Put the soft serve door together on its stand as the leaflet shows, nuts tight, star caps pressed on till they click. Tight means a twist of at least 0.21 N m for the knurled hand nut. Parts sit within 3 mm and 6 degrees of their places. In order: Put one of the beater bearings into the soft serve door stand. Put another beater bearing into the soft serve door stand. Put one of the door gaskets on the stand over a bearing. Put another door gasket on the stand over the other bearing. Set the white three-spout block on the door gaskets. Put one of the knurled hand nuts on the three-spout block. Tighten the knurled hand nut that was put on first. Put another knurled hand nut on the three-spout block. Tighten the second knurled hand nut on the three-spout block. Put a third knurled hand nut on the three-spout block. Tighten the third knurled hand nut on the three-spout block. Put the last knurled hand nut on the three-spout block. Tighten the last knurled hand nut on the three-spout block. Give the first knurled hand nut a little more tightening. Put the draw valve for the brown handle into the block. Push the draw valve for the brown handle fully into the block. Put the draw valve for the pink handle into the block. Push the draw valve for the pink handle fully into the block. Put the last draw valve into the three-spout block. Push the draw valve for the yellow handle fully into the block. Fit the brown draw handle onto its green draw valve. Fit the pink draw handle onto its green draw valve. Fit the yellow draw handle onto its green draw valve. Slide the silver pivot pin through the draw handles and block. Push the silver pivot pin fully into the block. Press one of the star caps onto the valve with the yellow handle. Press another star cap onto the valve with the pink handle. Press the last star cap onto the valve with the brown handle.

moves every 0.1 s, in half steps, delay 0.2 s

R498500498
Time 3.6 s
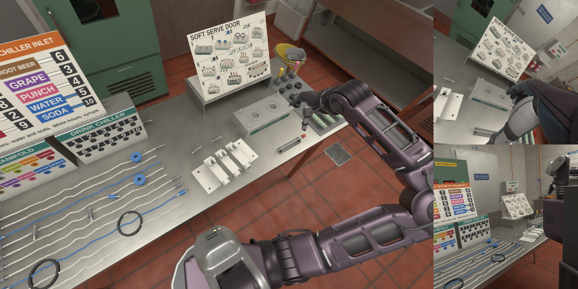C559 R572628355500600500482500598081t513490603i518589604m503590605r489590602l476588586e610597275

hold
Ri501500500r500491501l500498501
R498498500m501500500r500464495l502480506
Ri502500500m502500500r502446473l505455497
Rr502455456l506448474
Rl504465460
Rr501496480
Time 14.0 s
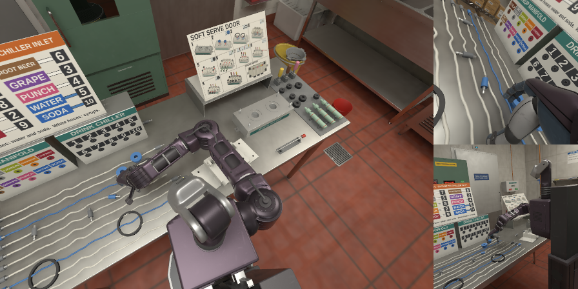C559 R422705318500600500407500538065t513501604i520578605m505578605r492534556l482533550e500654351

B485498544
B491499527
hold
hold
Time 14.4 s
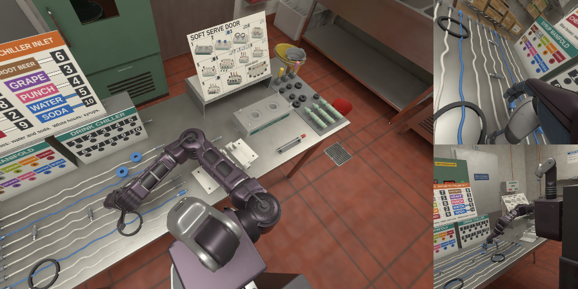C559 R417705298500600501403500523065t513501604i520578605m505578605r492534556l482533550e488654342

hold
hold
hold
R497498514
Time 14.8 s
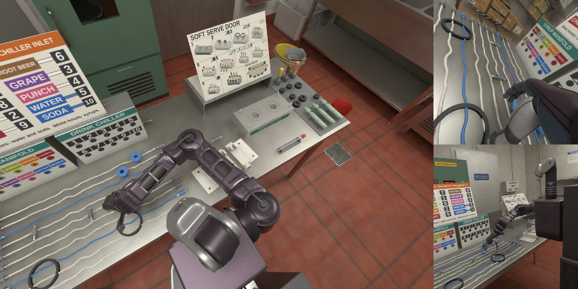C559 R417705298500600500403500523065t513501604i520578605m505578605r492534556l482533550e487654341

R493496535e517510513
R487494559e524506518
R482494578e528498522
R479492590e532498524
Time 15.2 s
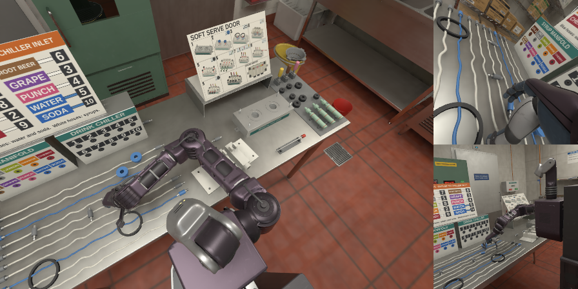C559 R416705302500600500403500523065t513501604i520578605m505578605r492534556l482533550e489654342

R478492596e528500520
R478492600
R476490598
R477490592
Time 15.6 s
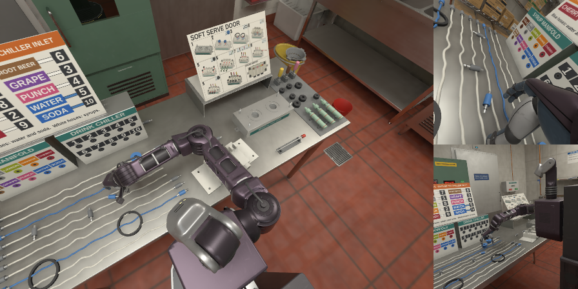C559 R412703320500600500403500523065t513501604i520578605m505578605r492534556l482533550e494655346

R480494578
R488508551
R496520524
R498518506
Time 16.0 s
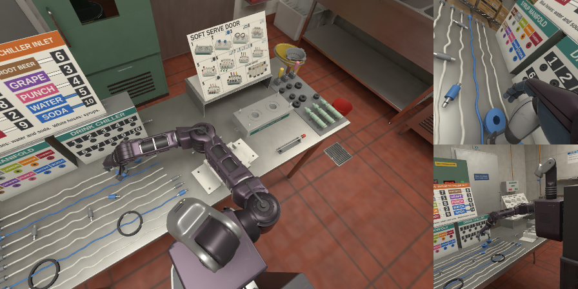C559 R408702338500600500403500523065t513501604i520578605m505578605r492534556l482533550e496654348

hold
hold
hold
hold
hold
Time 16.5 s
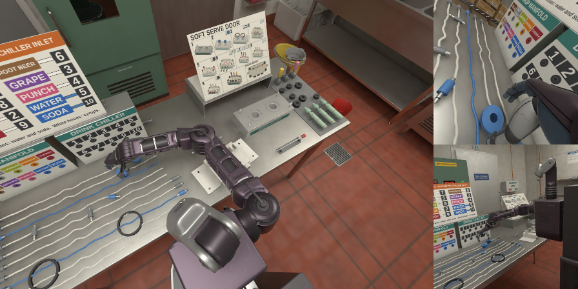C559 R407705340500600500403500523065t513501604i520578605m505578605r492534556l482533550e496656347

R502498496
hold
R500498496
hold
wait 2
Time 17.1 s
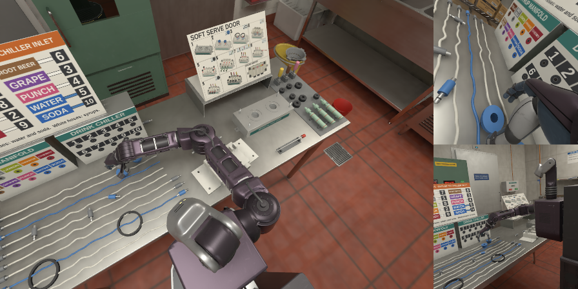C559 R407705340500600500403500523065t513501604i520578605m505578605r492534556l482533550e496655347

R500510500
R500522502
R498532502498500500500
R498534500
R500530500
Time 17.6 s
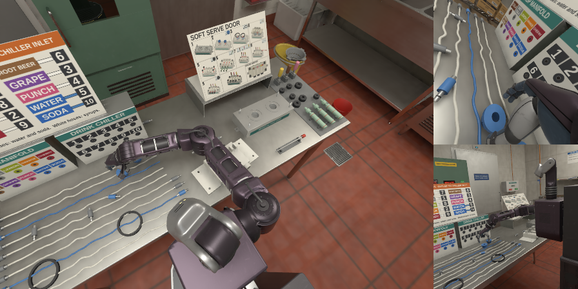C559 R407708340500600500403500523065t513501604i520578605m505578605r492534556l482533550e496657347

R500522498
R500512498
hold
hold
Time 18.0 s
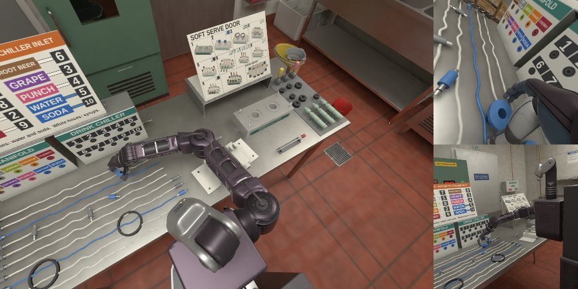C559 R407713341500600499403500523065t513501604i520578605m505578605r492534556l482533550e496660346

Rt500507500i500494500m500494500
Rt500513500i500488500m500488500
Ri500488500m500488500
Rt500502500i500499500m500499500
Rt500506500i500499500m500498500r500500499l500500499
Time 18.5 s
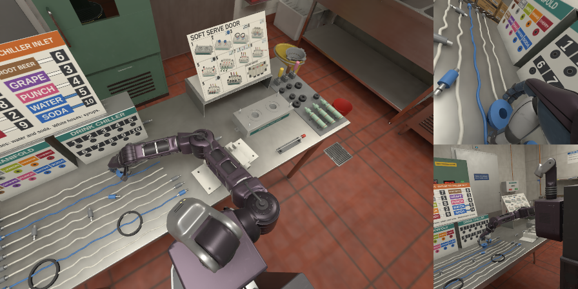C559 R407714341500600499403500523054t513506605i520572605m505573605r492534556l482533550e496661346

Rt500512499i500496500m500496499r500500497l500500498
Rt501515498i499493499m500493498l501500498
Rm500493498l501500498
Rt501515498i499491499m500491498r500500498l501501498
Rr500500498
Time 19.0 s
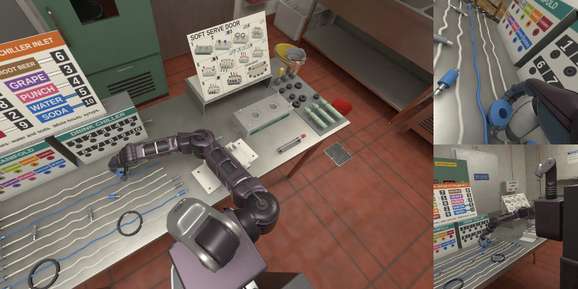C559 R407714340500600499403500523044t513512605i520568605m505569605r492534553l482533549e496661346

Rr500500498l500500498
Rr500500498l500500498
R500488498e498488502
R500468498r500500498l500500498e500474506
R504438500
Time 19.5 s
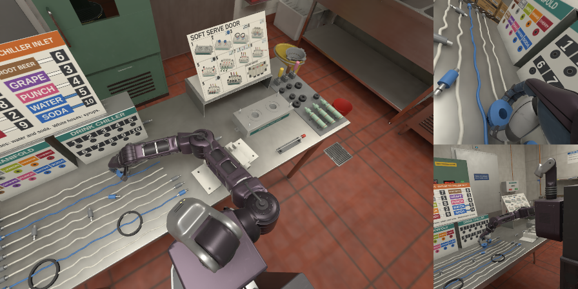C559 R407714340500600499403500523044t513512605i520567605m505568605r492534550l482534546e496661346

R508412501500502500500
R523400510500508500500r500501499l500501499
R546404522500514500500
R571424536500520500500
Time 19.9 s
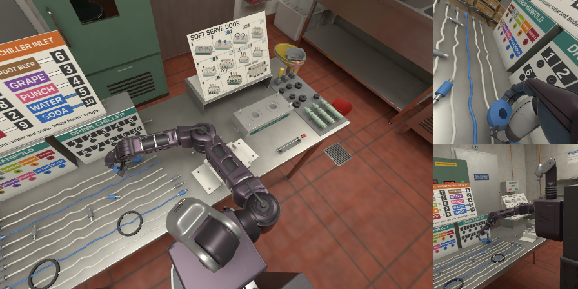C559 R408700341499600500403500524044t513512605i520567605m505568605r492534549l482534544e497654348

R590452547500526498500e579466538
R602478552500530498500m500492499r499501499l500501499e591478537
R607492554500532498500e595490531
R609500556500534498500e596498524
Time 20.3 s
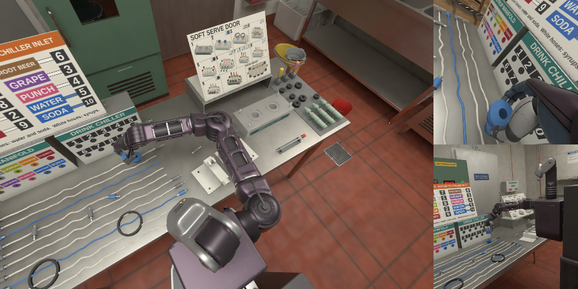C559 R423687349499600500408500538044t513512605i520567605m505568605r492535548l482535544e509645354

R607500556500532498500e598500518
R607502554500532498500e597500512
R607502556500532498500e597494504
R605502554500532498500e594480498
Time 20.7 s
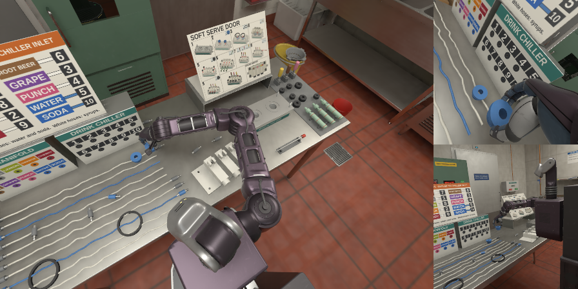C559 R444687360499600500418500558044t513512605i520567605m505568605r491535547l481536543e528644360

R605500554500532498500e592480493
R607500554500532500500e591486487
R607500554500532500500
R607498554500532498500
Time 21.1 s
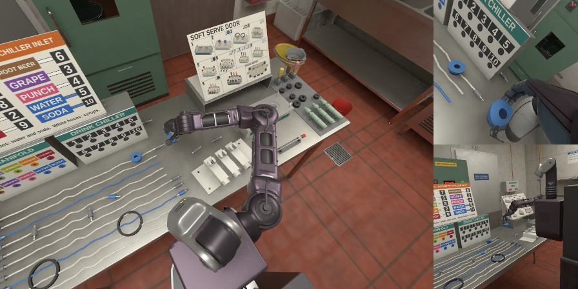C559 R466687371500600500433500574044t513512605i520567605m505568605r491535547l481536543e547641360

R605498554500532498500
R605500554500532498500
R605500554500532498500
R605500554500532498500
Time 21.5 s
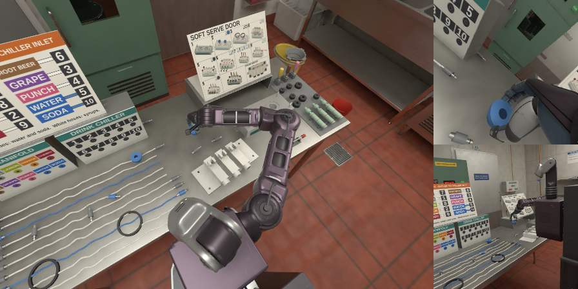C559 R487687383499600500451500587044t513512605i520567605m505568605r491535547l481536543e565642355

R605498554500532500500
R603498554502532500500e553498466
R605498556502532500500e548498468
R605498554500532498500e540498471
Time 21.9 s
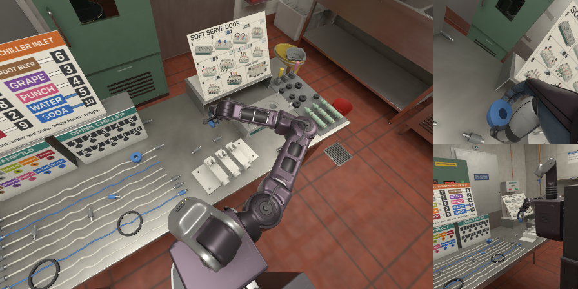C559 R509687394499600499472501596044t513512605i520567605m505568605r491535547l481536543e578643349

R605500554500532498500
R603500554500532498500
R603500554502532500500
R605498554502532500500
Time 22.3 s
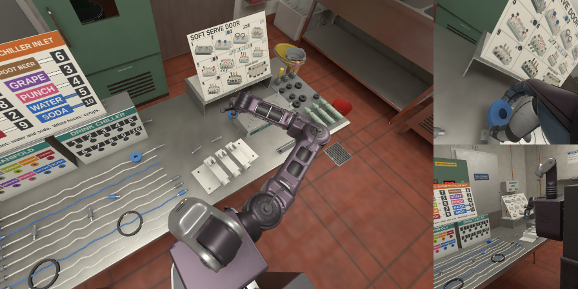C559 R530687405500600499494501600044t513512605i520567605m505568605r491535547l481536543e587643343

R605498554502532500500
R605498554500532498500
R603500554500532498500
R603498556502532498500
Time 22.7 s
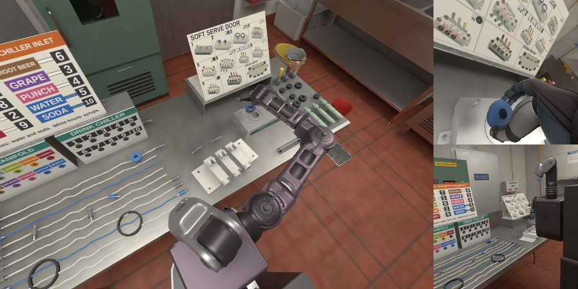C559 R551687416499600499516501599044t513512605i520567605m505568605r491535547l481536543e590644340

R603498556502532498500
R596508550502530498500
R584524543502526500500
R559536531502518498500
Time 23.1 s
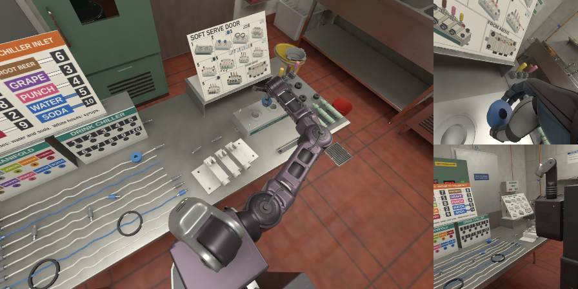C559 R573687428499600499538501593044t513512605i520567605m505568605r491535547l481536543e588644341

R527538516
R506530504
R498518498
hold
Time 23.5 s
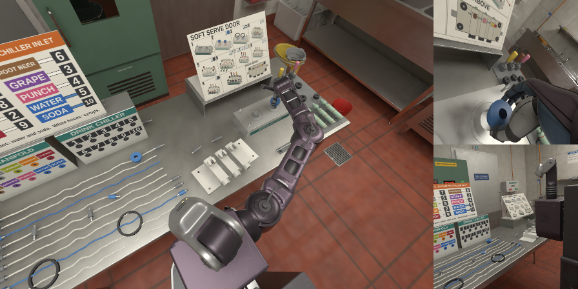C559 R583695433500600499547501588044t513512605i520567605m505568605r491535547l481536543e583646345

hold
hold
R498498498
hold
R496498498
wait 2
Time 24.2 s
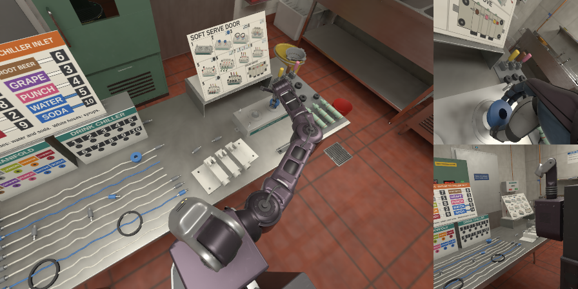C559 R583696433500600500547500588044t513512605i520567605m505568605r491535547l481536543e583647345

hold
R498502498498502504500
R498506498
R498512498498500504500
R498514498
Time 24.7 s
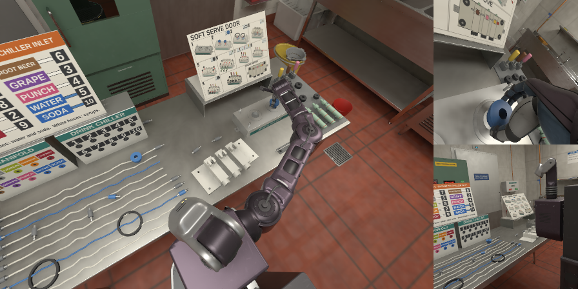C559 R583697433499600499547501588044t513512605i520567605m505568605r491535547l481536543e583647346

R500514498
R500514496
R498516496
R496518498
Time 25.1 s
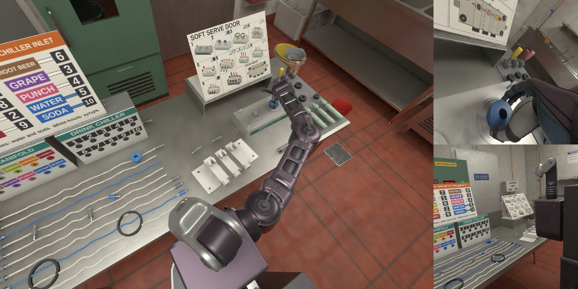C559 R583699433497600499547503588044t513511605i520567605m505568605r491535547l481536543e582648346

R494516498
hold
hold
hold
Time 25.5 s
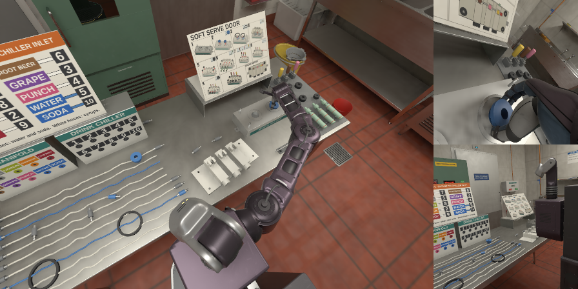C559 R583702433497600499547503588044t512512604i520567605m505569606r491535547l481536543e582649346

Rt501508499i499496499m501495499
Rt499500500i500499500m500499500
Rt500498500i500502500m500502500
R498498498t500496500i500504500m500504500
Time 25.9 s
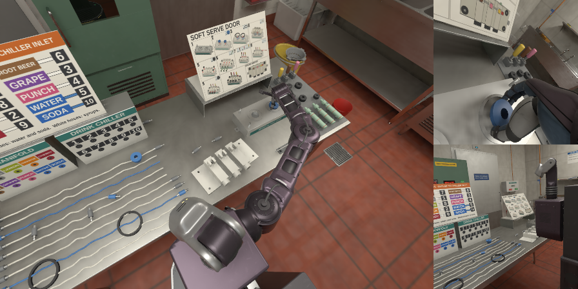C559 R583703433498600499547502588044t512512604i520568605m505569605r491535547l481536543e582649346

Rt501493500i500506500m500506500r500500501l500500501
Rt501493500i500506500m501506500r501498503l501498504
Rt501495500i500506500m501506500r500499505l500499503
Rt501499500i500506500m501505500r500499503l501498504
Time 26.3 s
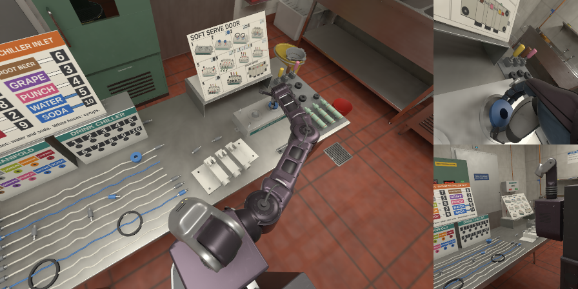C559 R583702433497600499547502588050t511509605i520570605m505571605r491535547l481536543e582649346

R500490500i500506500r500500502l500500502
R500470500i500507499m500505500r500500502e502486500
R490446495500498500500i500502500m500501500l500500501e510474495
R471422484500494500500i500498500m500497500r500500502l500500501
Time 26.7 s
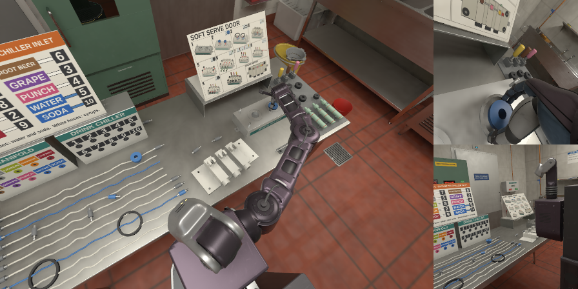C559 R583702433497600499547502588058t513504605i520574606m505576605r491534552l482534547e582649346

R443428470500490500500t500496500i500501500m500500501r500500502l500500501
R416458459500486500500i500501500m500501500l500500501
R398488452500482500500t500497500r500500502
R390502449500480500500r500500501
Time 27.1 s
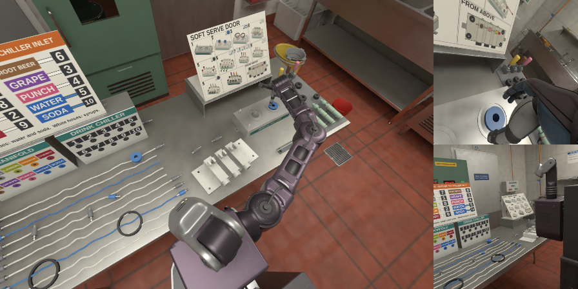C559 R577689431497600499544502590059t513504605i520576605m505576605r492534554l482534548e585644344

R388506449500480500500
R388506449500480500500
R390506449500480500500
R387506447498480500500
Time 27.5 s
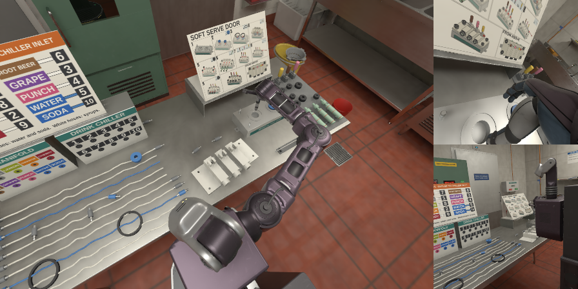C559 R556688421498600500532501595064t513501605i520577605m505578605r492534555l482534549e587644342

R387504447498480500500
R390504449498480500500
R390506449500478500500
R390506449500480500500
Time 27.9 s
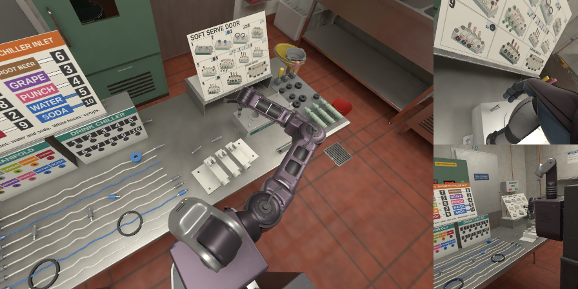C559 R534689412499600499519501598064t513501605i520577605m505578605r492534555l482534549e584645345

R390504449500480502500
R388504449500480502500
R390504449500480500500
R392506448500480500500
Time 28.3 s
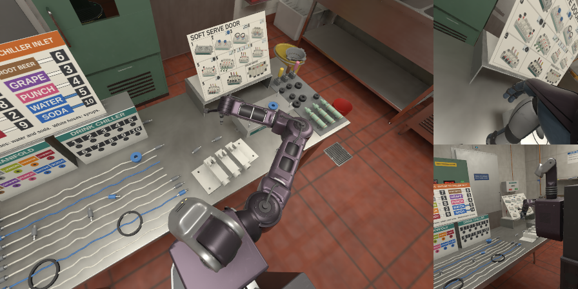C559 R512690402499600499505501600064t513501605i520577605m505578605r492534555l482534549e575646351

R392504448500480500500
R394504448500480500500
R392502448500480500500
R392504448500480500500
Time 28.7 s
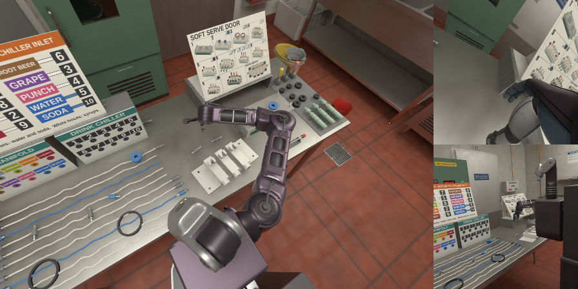C559 R490692392499600499491500600064t513501605i520577605m505578605r492534555l482534549e561644357

R392504448500480500500e396416502
R392504448500480500500e391396493
R396498452502482500500e393434487
R391504446500480500500e405490488
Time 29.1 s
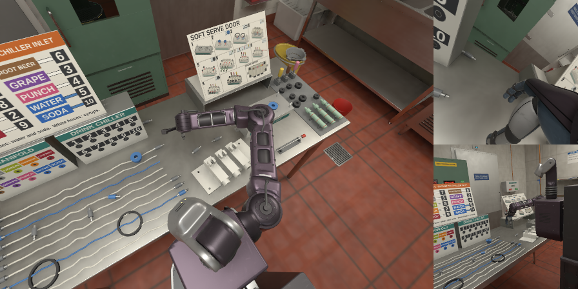C559 R468693381500600499477501597064t513501605i520577605m505578605r492534555l482534549e541638360

R394506450500480502500e409510485
R392504448500480502500e410508479
R391502446500480502500
R391504446502480500500
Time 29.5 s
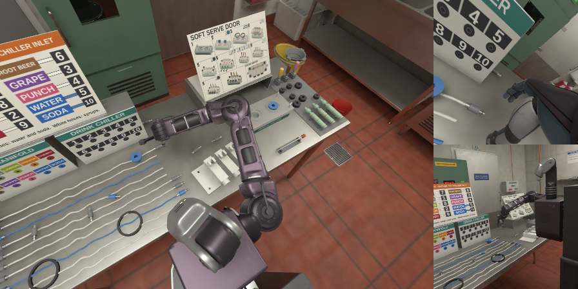C559 R447694372500600499464501593064t513501605i520577605m505578605r492534555l482534549e521630357

R400514452502482500500
R414534459502484502500
R439546471500488502500
R471548484
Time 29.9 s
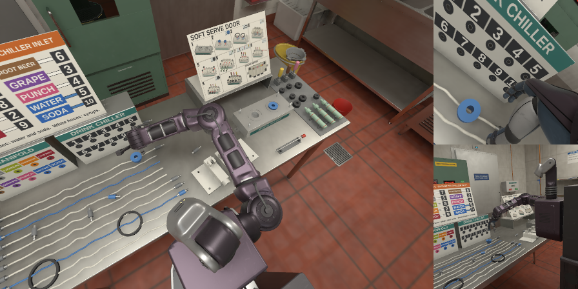C559 R425695362500600500452501588064t513501605i520577605m505578605r492534555l482534549e502634351

R494536494
hold
hold
hold
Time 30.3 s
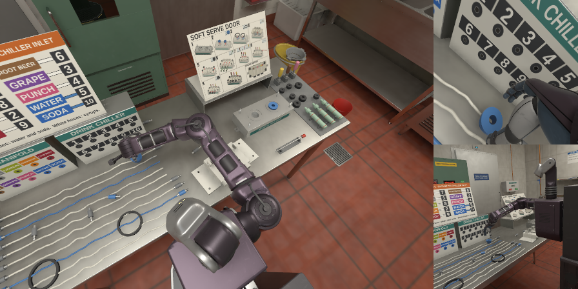C559 R417704358500600499447501585064t513501605i520577605m505578605r492534555l482534549e495641347

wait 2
R502500500
hold
R502500498
hold
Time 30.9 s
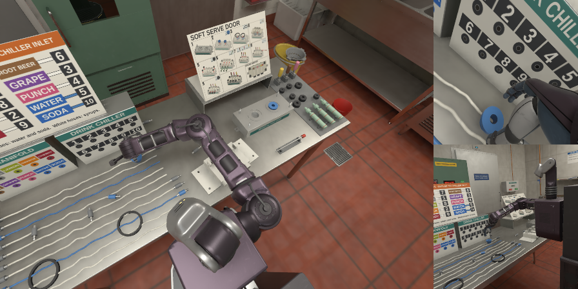C559 R417705359500600500447500585064t513501605i520577605m505578605r492534555l482534549e495641348

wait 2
R502510500
R502522500502500500500
R502532500
R500534500
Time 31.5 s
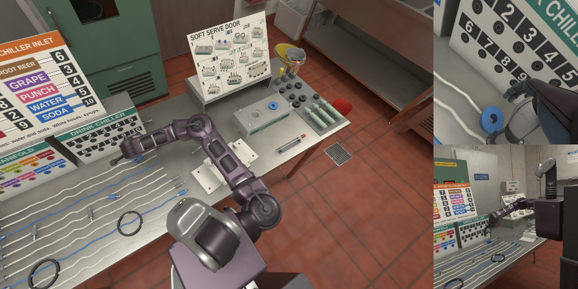C559 R418705359500600500447500585064t513501605i520577605m505578605r492534555l482534549e496642348

R500530498
R500524498
hold
R502504498
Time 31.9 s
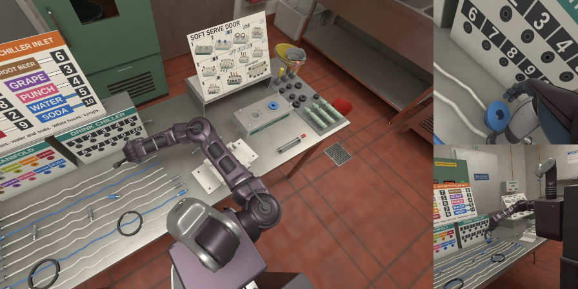C559 R418712359500600500447500585064t513501605i520577605m505578605r492534555l482534549e495646347

hold
Rt500511500i500488500m500488500l501499501
hold
Rt500511500i500488500m500488500
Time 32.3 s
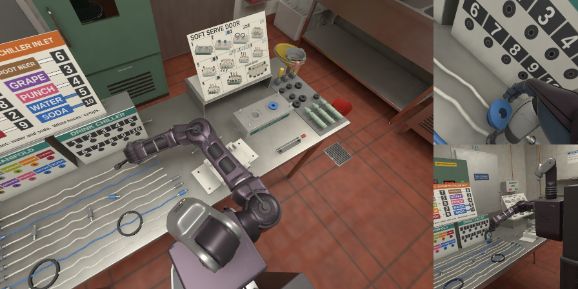C559 R418714359500600500447500585064t513501605i520577605m505578605r492534555l482534549e495647347

Rt500503500i500495500m500495500
Ri500499500m500499500
Rt500509499i500497499m500497499r500500498l500500499
Rt501516498i499494499m500495498l500500498
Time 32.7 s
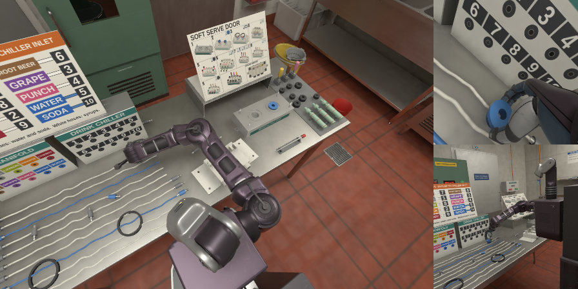C559 R418714359500600500447500585046t513508605i520567606m505567605r492534555l482533550e495647347

Ri499493499m500494498r500500497
Rt501516498i499491499m500491498l501500498
Rr500500498l501500498
Rr500500498
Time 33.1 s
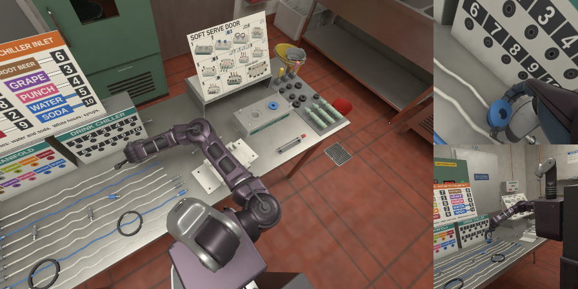C559 R418714359500600500447500585044t513510605i520567605m506567605r492534553l482533548e495647347

Rr500500498l500500498
hold
R500496498r500500498l500500498
R500478498
R502456498
R512430503r500501498l500501499
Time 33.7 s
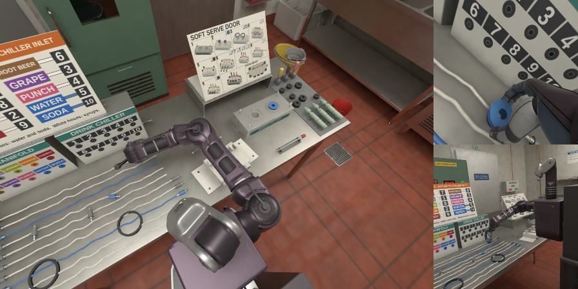C559 R418713359500600500447500585044t513510605i520566605m506567605r492534550l482533545e495647347

R527414508500498498500e533442517
R556424522500494498500e563440529
R583446534500490500500e589456539
R602472542500488500500e610474541
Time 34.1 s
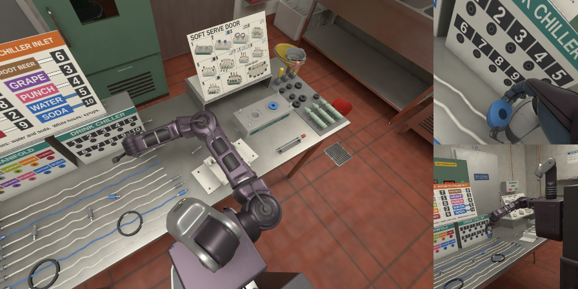C559 R422699360500600500447500585044t513510605i520566605m506567605r492534548l482534544e499640350

R608486544500488500500e615484535
R608492544500488498500e618490527
R608492542498488498500e616492517
R608492542498490498500e619496509
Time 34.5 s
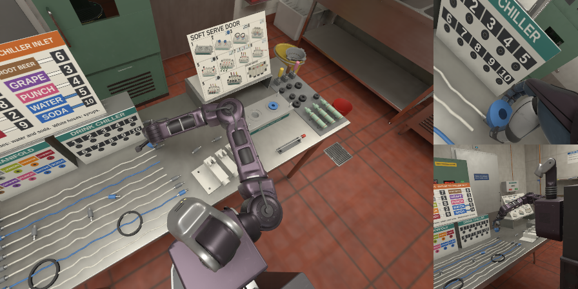C559 R442694369499600501440499580044t513510605i520566605m506567605r492534548l482534544e519633357

R608492544500490500500e614496499
R608492544500488500500
R608492544500488500500
R606492542500488498500
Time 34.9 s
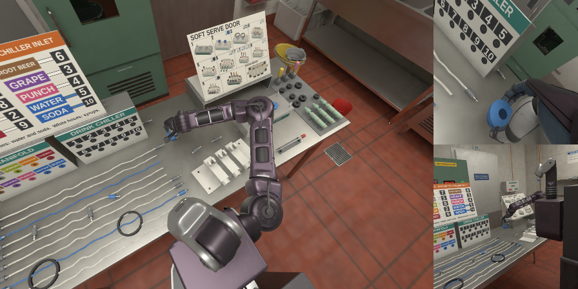C559 R464693378500600501434499575044t513510605i520566605m506567605r492534548l482534544e542632359

R606492544500488498500
R606492544500490500500e592506467
R606492544500490500500
R606492542500488498500
